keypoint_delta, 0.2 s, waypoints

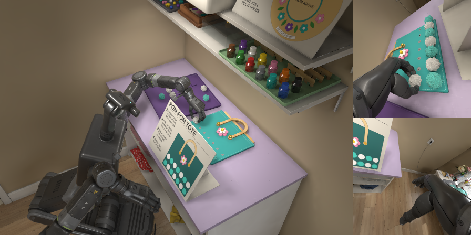R -157 1016 620, 0 100 0, 100 0 -6, 96, tips 15 -12 123, 21 106 124, 4 106 125, -13 107 122, -28 104 102. L 82 1210 1289, 0 100 0, -80 0 59, 31, tips 15 -24 124, 24 -69 126, 6 -71 126, -10 -43 56, -22 -42 50. Base. Camera 2060, -2 68 73, 100 3 0

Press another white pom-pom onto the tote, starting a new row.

R501501500500499500500500500 L500502500493500506509499494t500506500i500496500m500496500r500502503l500502505 B500500500
